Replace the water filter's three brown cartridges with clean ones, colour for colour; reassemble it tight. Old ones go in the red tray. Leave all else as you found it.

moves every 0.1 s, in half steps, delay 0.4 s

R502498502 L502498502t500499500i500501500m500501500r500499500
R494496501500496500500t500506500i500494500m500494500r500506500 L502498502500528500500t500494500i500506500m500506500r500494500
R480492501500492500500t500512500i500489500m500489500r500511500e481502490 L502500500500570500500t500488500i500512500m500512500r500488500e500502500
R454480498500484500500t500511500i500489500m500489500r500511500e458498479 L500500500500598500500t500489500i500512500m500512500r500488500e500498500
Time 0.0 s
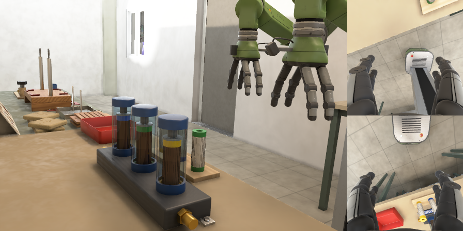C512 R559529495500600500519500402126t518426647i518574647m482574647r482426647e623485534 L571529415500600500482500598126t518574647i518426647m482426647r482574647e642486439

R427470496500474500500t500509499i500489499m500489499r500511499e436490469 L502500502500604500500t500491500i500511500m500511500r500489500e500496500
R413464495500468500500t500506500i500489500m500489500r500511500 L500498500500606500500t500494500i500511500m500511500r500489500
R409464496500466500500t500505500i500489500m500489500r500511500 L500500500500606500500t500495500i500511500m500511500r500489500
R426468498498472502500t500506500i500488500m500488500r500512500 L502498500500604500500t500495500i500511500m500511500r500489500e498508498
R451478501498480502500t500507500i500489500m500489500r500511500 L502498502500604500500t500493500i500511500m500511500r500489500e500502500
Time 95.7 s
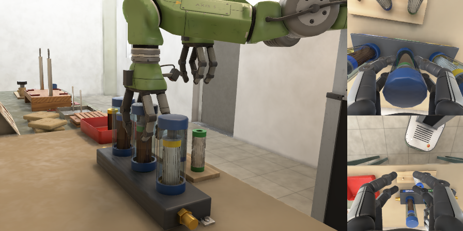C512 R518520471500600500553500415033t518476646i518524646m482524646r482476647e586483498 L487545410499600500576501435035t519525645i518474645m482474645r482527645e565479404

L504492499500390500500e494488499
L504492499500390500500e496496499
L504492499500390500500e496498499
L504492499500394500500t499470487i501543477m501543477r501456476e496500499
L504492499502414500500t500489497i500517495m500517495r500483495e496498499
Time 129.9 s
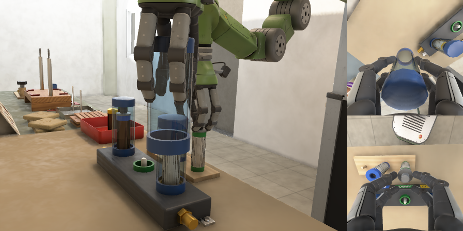C512 R517543427500600500553500415031t518476647i518524647m482522646r482478646e571495482 L501513345500600500521500598036t518526645i518474645m482474645r482526645e568465381

R502506502t500503499i500496499m500497499r500504499 Li504553464m504553463r504447462
Rt500510497i500485495m500486495r500515495 Li504553464m504553463r504447462
Rt500503500i500496500m500497500r500504500 Li504553464m504553463r504447462
Ri500497501 Li504553464m504553463r504447462
Rt500500501i500499500m500500501r500501500 Li504553464m504553464r504447462
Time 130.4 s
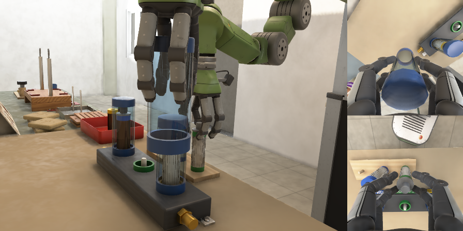C512 R519548428500600500553500415022t518482647i518519647m482519647r482481647e572497483 L501513345500600500521500598036t519526645i518474645m482474645r482526645e568465381

Rt500509496i500485493m500486494r500515493 Li504553464m504553464r504447462
Rt500518491i500474486m500474487r500526486 Li504553464m504553463r504447462
R500500502t500520489i500471483m500472484r500528483 Li504553464m504553463r504447462
Rt500517491i500473485m500475486r500527485 Li504553464m504553464r504447462
Li504553464m504553464r504447462
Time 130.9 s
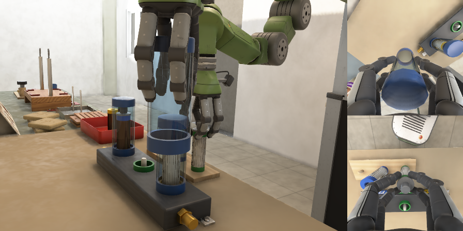C512 R519548428500600500553500415012t518485646i518514646m482515646r482486646e572497483 L501513345500600500521500598036t519526645i518474645m482474645r482526645e568465381

Rt499516492 Li504553464m504553464r504447462
R502490502 Li504553464m504553464r504447462
R500478502 Li504553464m504553464r504447462
R500464502 Li504553464m504553464r504447462
R503450503 Li504553464m504553464r504447462
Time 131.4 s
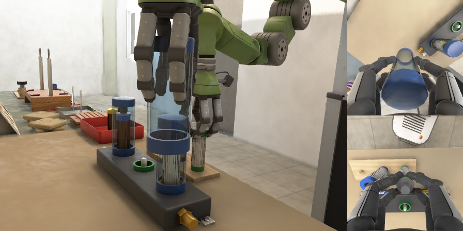C512 R519549428500600500553500415005t520489644i518511644m482510644r482489644e572497483 L501513345500600500521500598036t519526645i518474645m482474645r482526645e568465381

R500438502 Li504553464m504553464r504447462
R496428499 Li504553464m504553464r504447462
R484436491 Li504553464m504553464r504447462
R465456479 Li504553464m504553464r504447462
R443476468 Li504553464m504553464r504447462
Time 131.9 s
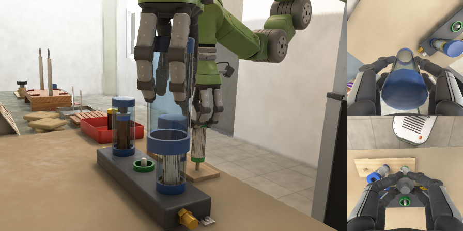C512 R519540428500600500553500415005t519489644i518511644m482510644r482489644e571493483 L501513345500600500521500598036t519526645i518474645m482474645r482526645e568465381

R425490459 Li504553464m504553464r504447462
R416498453 Li504553464m504553464r504447462
R413498452 Li504553464m504553464r504447462
R425500458 Li504553464m504553464r504447462
R442508468 Li504553464m504553464r504447462
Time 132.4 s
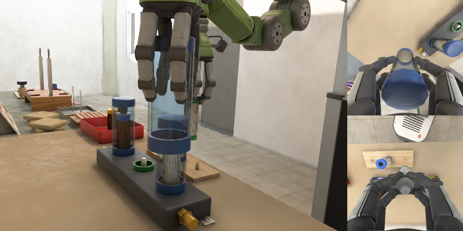C512 R509528422500600500553500415005t519489644i518511644m482510644r482489644e560485473 L501513345500600500521500598036t519526645i518474645m482474645r482526645e568465381

R463518480 Li504553464m504553464r504447462
R484526493 Li504553464m504553463r504447462
R496522501 Li504553464m504553463r504447462
R500510502 Li504553464m504553464r504447462
Li504553464m504553464r504447462
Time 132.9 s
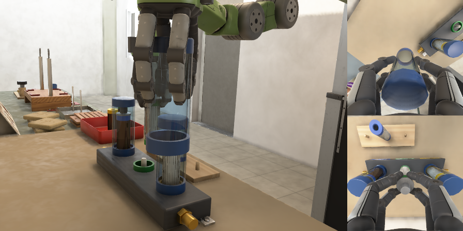C512 R489529411501600501553500415005t519489644i518511644m482510644r482489644e545480461 L501513345500600500521500598036t519526645i518474645m482474645r482526645e568465381

Li504553464m504553464r504447462
Li504553464m504553463r504447462
R503504503 Li504553464m504553463r504447462
R502514502 Li504553464m504553464r504447462
R502522502t498515492i501473485m501477487r501527485 Li504553464m504553464r504447462
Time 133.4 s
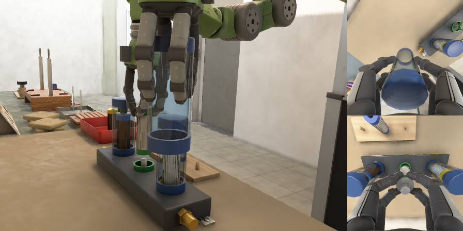C512 R487533410500600500553500415005t519489644i518511644m482510644r482489644e544481461 L501513345500600500521500598036t519526645i518474645m482474645r482526645e568465381

R502524502 Li504553464m504553463r504447462
R503524503i501473485m501476487r501527485 Li504553464m504553463r504447462
R503526505i501473485m501476487r501527485 Li504553464m504553463r504447462
R506536507i501474485m501476486r501526485 Li504553464m504553464r504447462
R504540507i501474485m501476487r501526486 Li504553464m504553464r504447462
